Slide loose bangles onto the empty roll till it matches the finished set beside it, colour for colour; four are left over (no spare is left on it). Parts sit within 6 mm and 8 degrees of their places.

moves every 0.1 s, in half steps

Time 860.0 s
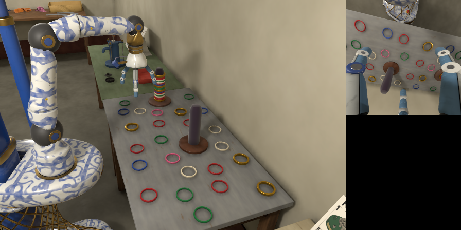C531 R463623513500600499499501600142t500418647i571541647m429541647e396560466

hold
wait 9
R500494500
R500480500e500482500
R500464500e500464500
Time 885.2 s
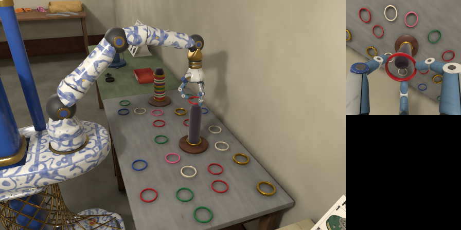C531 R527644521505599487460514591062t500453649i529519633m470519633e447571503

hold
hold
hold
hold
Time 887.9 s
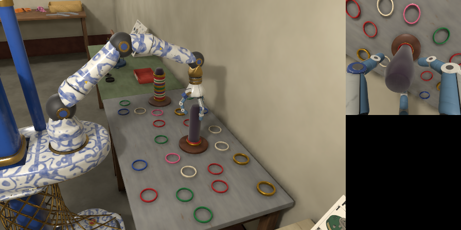C531 R528660521504599488460512591082t500443648i538523644m461524644e450575504

R497414499t500496498e487484498
R498418501t500500499i503501501m497501501e491488496
R499436498t500501499e497492495
R500458500t500503500e501496497
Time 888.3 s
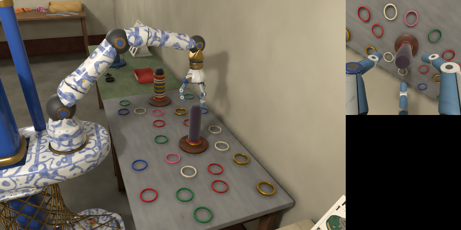C531 R528643521504599488460513591093t500440647i545526647m455526647e448572503

R500480500t500503500
Rt500504500
Rt500504500
Rt500504500
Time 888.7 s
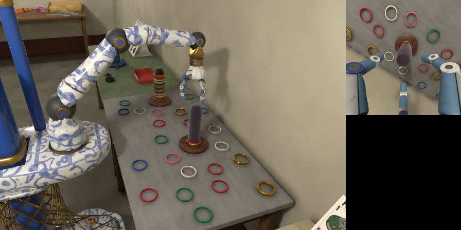C531 R528641521504599488460513591090t500445647i545526647m455527647e448572503

R497498495i498499500m502499500
R485498474t500507500i493496499m507496500
R469498451t500511497i490494495m510494496
R453502428t500512495i490494492m510494493
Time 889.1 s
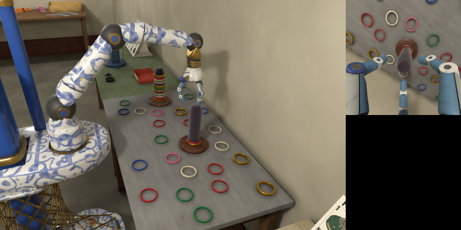C531 R523641514504599488460512591070t500455645i536521644m463522645e444568500

R444508412497500499500t500511492i489494488m510494489
R440516405t500510490i496497494m504497494
R440524405t500505494i496498494m504498494
R441532407497500499500m503498495
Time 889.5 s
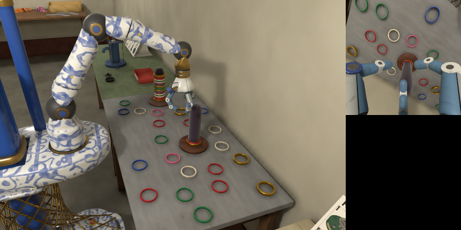C531 R511645494505599488460513591051t500466635i528516634m471517635e433557491

R444540408
R444546412t500501498
R447552413498502501500t500502499i499499500m501500500
R449558416497502499500t500502501i496497498m504498498
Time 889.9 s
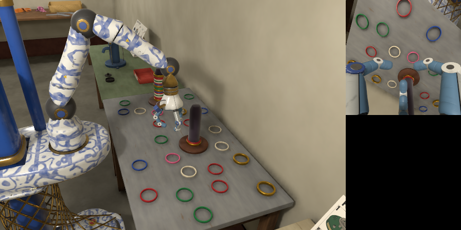C531 R499655475506599487461514591047t500467634i527516632m473516632e426552484

R450564418t500499501i501500500m499500500
R450568423497500499500t500500499i501500500m499500500
R453572423497500499500t500501497i502501501m498501501
R455576427497500499500i501501501
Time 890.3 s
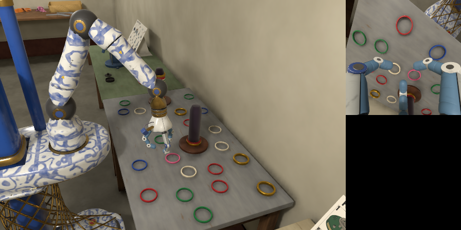C531 R489670459506599485461516591047t500468633i527515632m473515632e426552480

R457578430497500499500
R459582434497500499500
R461584437
R465584444497500499500
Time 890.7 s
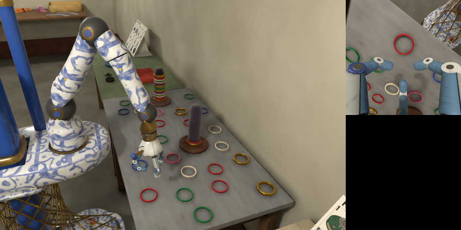C531 R480688445506599485460517590047t500468632i527516633m473516632e435556474

R471576454
R481558472
R491538484499500498500
R496518493
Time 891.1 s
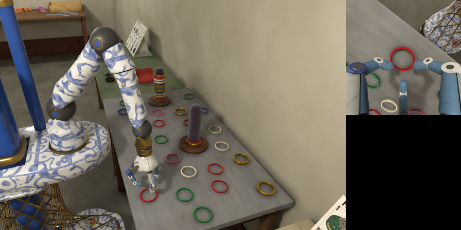C531 R476699440507598484460518590047t500468632i527516633m473516632e444563468

hold
hold
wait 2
Rt500490506
Rt500476510
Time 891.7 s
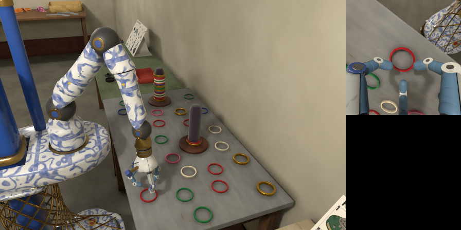C531 R476699440507598484461518590049t500466634i527516633m473516632e444563468

Rt500476509
Rt500483505
Rt500491503
Rt500495502
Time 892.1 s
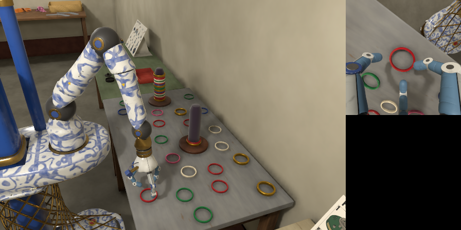C531 R476699440507598484461518590065t500441644i527516633m473516632e444563468

Rt500495502
Rt500493502
Rt500493501
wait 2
R496514505
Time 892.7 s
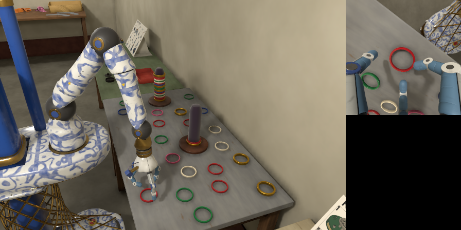C531 R476699440507598484461518590072t500431647i527516633m473516632e444563468

R492530510
R494536506
R497532502t500499500
R498524501
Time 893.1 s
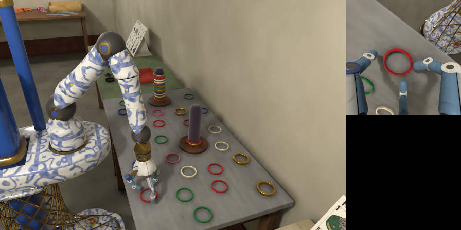C531 R475706441507598484460518590072t500431647i527516633m473516632e449567468

R500516500
R500508500
hold
hold
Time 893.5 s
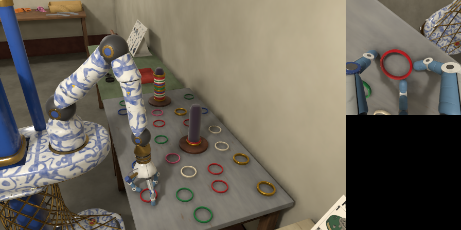C531 R475708441507598484460518590073t500430647i527516633m473516632e451569468

Rt500510501
Rt500516502
Rt500516502
Rt500516501
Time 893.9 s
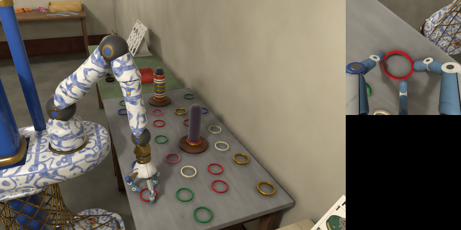C531 R475708441507598484461518590063t500444649i528516633m473516632e451569468

Rt500516500
Rt500516499
Rt500513499i499498499
Rt500511500i498497499
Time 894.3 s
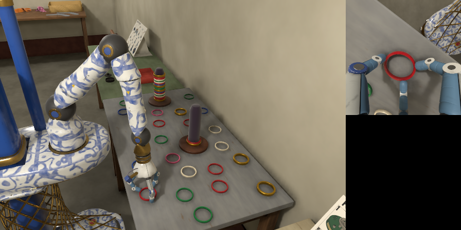C531 R475707441508598483461519590062t500449649i529519633m472516632e451569468

Ri498496499m501499500
hold
hold
R503486510t500510499i497497499m502500499
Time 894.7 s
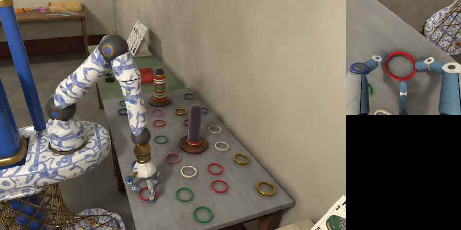C531 R475707441507598483461519590062t500450649i529518633m472517633e451568468

R510466522
R523442535
R533426548t500507499e453460551
R536420558i496496498e448462554
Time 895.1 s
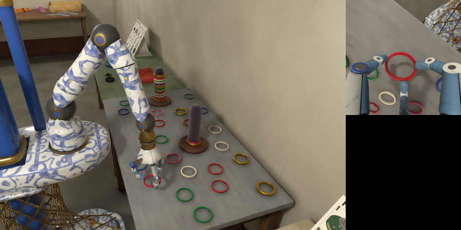C531 R480694449507598483461518590061t500452649i529519633m471519633e443562475

R539422563503500501500e450468545
R542422564
R544424567
R545426569501500502500
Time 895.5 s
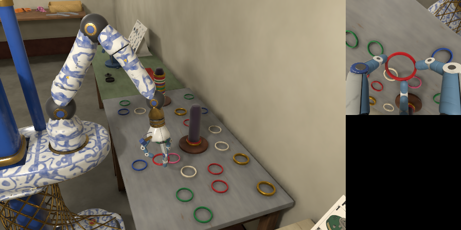C531 R489678463507598484461517590062t500452649i529519633m471519633e433556484

R545428569
R545430569503500501500
R546432570
R547434572503500501500
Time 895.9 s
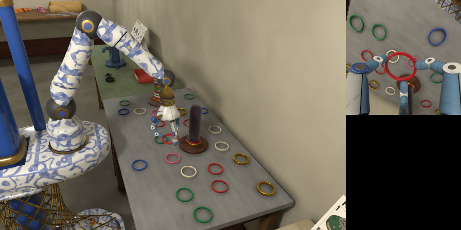C531 R499663478507599485461516591061t500452649i529519633m471519633e429554488

R548438574
R551442575
R552444576503498501500
R553448578
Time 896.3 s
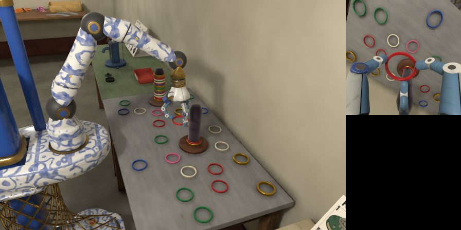C531 R510651494506599486460515591061t500452649i529519633m471519633e431556492

R553454583
R554462584
R556470583503500501500
R554484580
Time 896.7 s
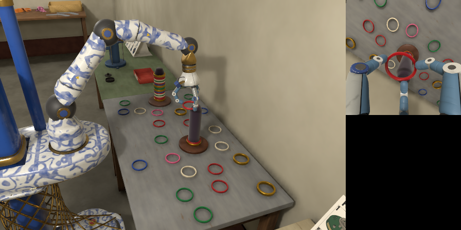C531 R521643512505599487460514591061t500452649i529519633m471519633e439563499

R548498569
R532508551e532540530
R520510530
R510504513
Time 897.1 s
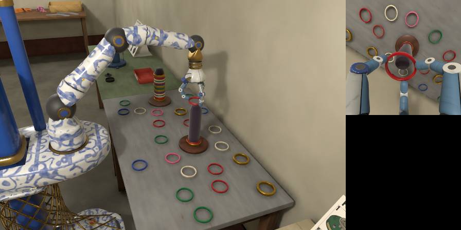C531 R527644521505599487460514591061t500452649i529519633m471519633e447572505

hold
R500500500
hold
hold
hold
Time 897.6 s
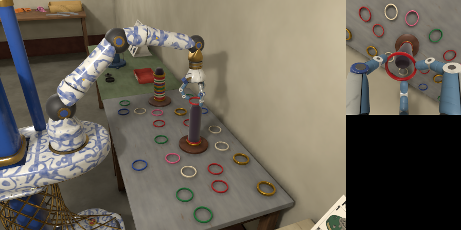C531 R528644521506599487460514591061t500452649i529519633m471519633e447572505

R500516500
R500532500501500502500
R500542500
R500542500
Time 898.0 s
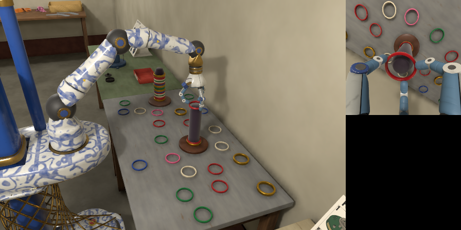C531 R528651521505599488460513591061t500452649i529519633m471519633e448573506

R500544500
R500548500
R500556500
R500560500
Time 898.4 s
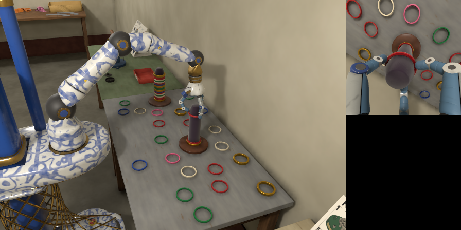C531 R528662521505599488460513591061t500452649i529519633m471519633e450576507

R500548500
R500532500
R500516500
hold
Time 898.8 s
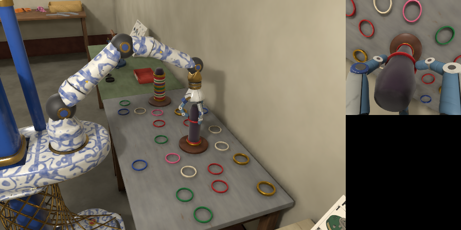C531 R528668522505599488460513591061t500452649i529519633m471519633e451578507

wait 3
R500498500t500505499i497497498m502498499
R500496500t500502500i499499500m501499500
R500492500t500499500i500500501m500500501
R499488498i501501502m499501502
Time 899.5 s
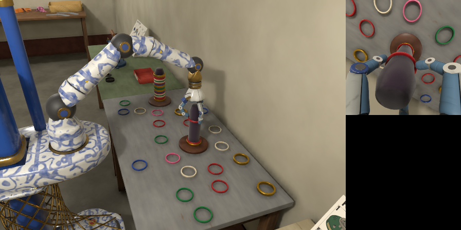C531 R528668522505599488460513591062t500452649i530519634m471519633e451578507

R499478498t500498501i502501503m498501503
R499462498t500496500i503502504m497502504
R500440500t500491499i507503510m493503510
R500420500t500490498i511505510m489505510
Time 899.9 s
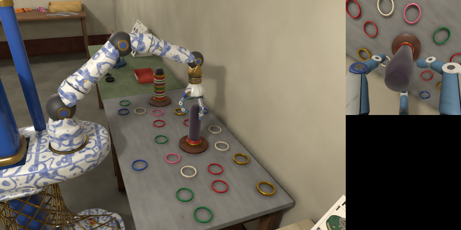C531 R528660521505599488460513591073t500447649i534521640m467521640e449575506

R498414501t500492498i511505507m488505507
R497418499e490488499
R499438498t500500499
R500458500t500502499i501500500
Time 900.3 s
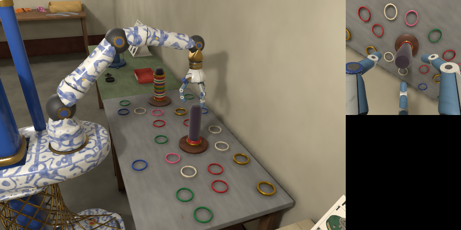C531 R527643521505599488460513591093t500439647i545526647m455526647e447572505

R500478500t500503500
Rt500503500
Rt500504500
Rt500504500
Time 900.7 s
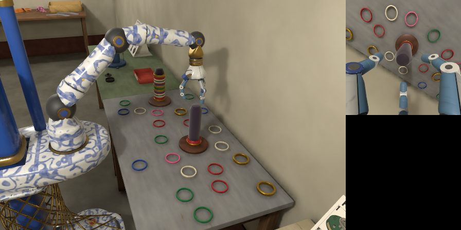C531 R528641521505599488460513591091t500443647i545526647m455526647e447572505

R502500496t500503500i498499500m502498500
R509502476t500508500i493496500m507496500
R516506451t500512499i490494495m510494495
R517516425497500499500t500512496i490494492m510494492
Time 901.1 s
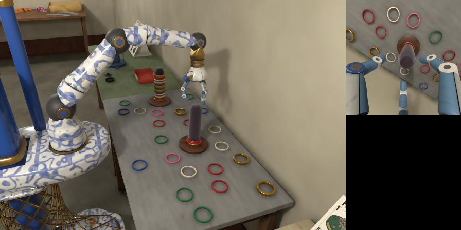C531 R529641516505599488460513591075t500452647i539522646m461522645e448572503

R513526411t500511492i490494488m510494488
R504540407t500510489i496498494m504498494
R494552411499500498500t500506492i496498494m504498494
R485562419t500502497
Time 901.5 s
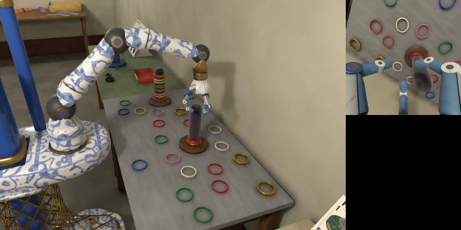C531 R530649498505599487460514591052t500466636i529517635m470517635e448569496

R479570429497502499500t500500499
R475578438497502499500t500501499
R472584444t500502499i499499500m501499500
R470588453496500498500t500502501i495497498m505497498e506504499
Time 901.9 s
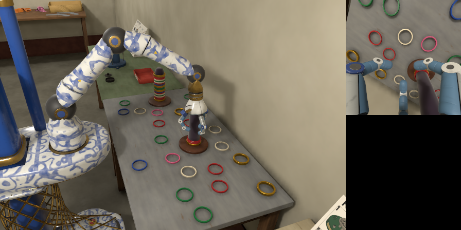C531 R525666484506599486461516591048t500467634i527516633m472516632e448568492

R470592460t500499501i500500499m500500501e513512502
R473594470t500501499i500500499m500501500e520520502
R477596472499500498500t500501497i503502501m498502501
R482588481
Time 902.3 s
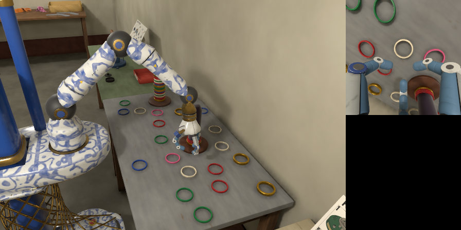C531 R519686476507598484461517590046t500468634i526515632m474516632e452572492

R488578491t500500499i501501501m499500500
R494556497
R496536498
R499516498
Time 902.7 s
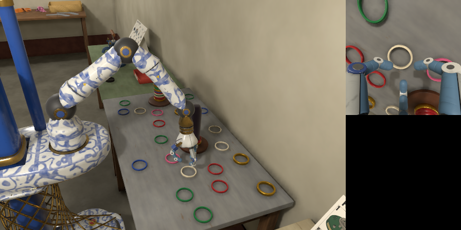C531 R518699475507598484461518590048t500468633i528516633m473516633e457578492

hold
hold
hold
hold
Rt500490505
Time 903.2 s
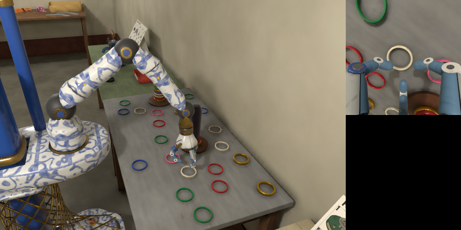C531 R518699475507598484461518590048t500468633i528516633m473516633e457578492

Rt500476509
Rt500477509
Rt500483506
Rt500491503
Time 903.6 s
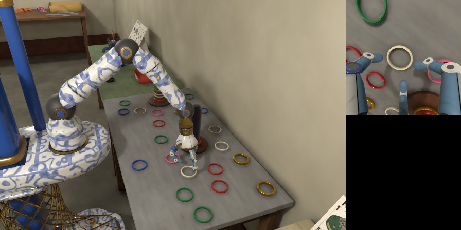C531 R518699475507598484461518590066t500440644i528516633m473516633e457578492

Rt500494502
Rt500494502
Rt500493502
Rt500494501
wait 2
R499516498
R496530498
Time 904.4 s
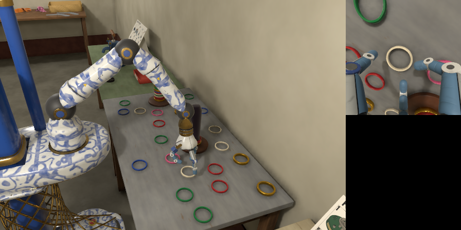C531 R518701475507598484461518590072t500431646i528516633m473516633e458579492

R496536498t500499500
R497532499
R500524500t500499500
R500516500t500499500
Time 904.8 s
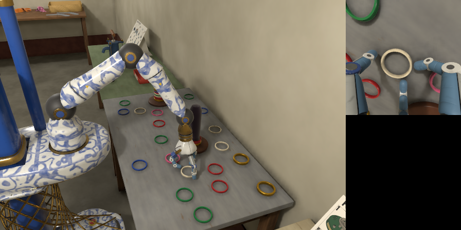C531 R517707475507598484461518590073t500430646i528516633m473516633e461583492

R500508500
hold
hold
hold
Rt500517502
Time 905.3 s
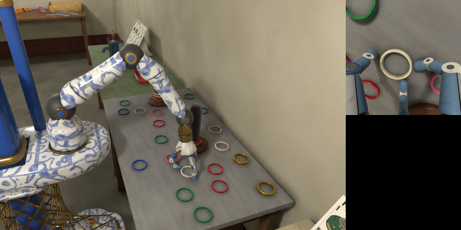C531 R517708475507598484461518590073t500430647i528516633m473516633e461583492

hold
Rt500517501
Rt500516500
Rt500516500
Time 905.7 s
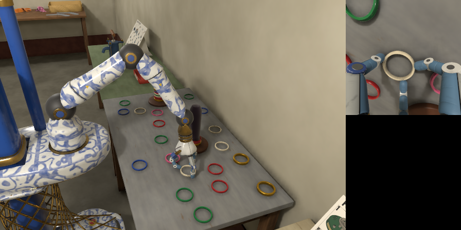C531 R517708474507598484461518590062t500448649i528517633m472516633e461583492

Rt500516499
R498504501500500500500t500513499i499497499
Rt500511499i498496499m501499500
Ri497496499m502499500
hold
Rt500510499
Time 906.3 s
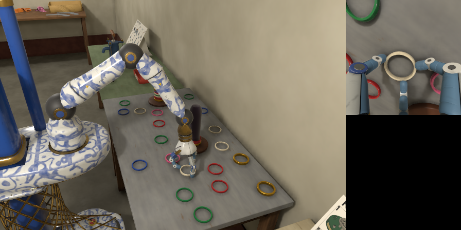C531 R517708474508598483461519590062t500450649i529518633m472517633e461583493

hold
R499500503
R499482503
R501456506
R502422511
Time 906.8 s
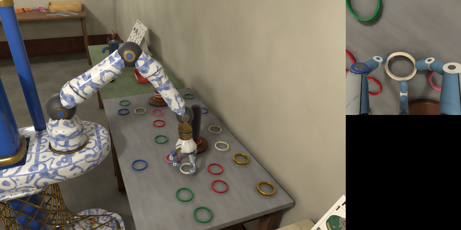C531 R517703475508598483461518590062t500453649i530519634m471518634e459580492

R503402517501500502500e457450506
R504392523t500507499
R507390528501500502500
R508390533501500502500i495496498m504497498
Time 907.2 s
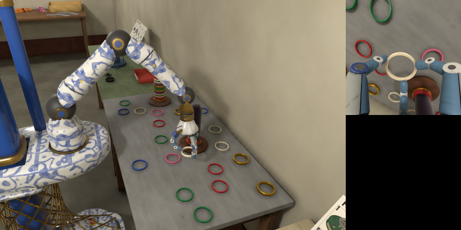C531 R518682480507598484461518590062t500453649i530519634m471518634e449570493

R508392537504500502500
R509394543
R511398551
R514406564501500502500
